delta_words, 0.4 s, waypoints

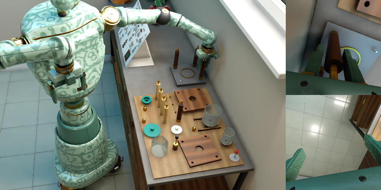R -253 824 837, 0 100 -1, 79 0 61, 110. L 405 1182 1463, 0 100 1, -95 0 -31, 34. Base. Camera 1314, 2 70 71, 100 -3 0

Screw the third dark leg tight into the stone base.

R right 0 L right 0 ccw 6 close 19 B500500500
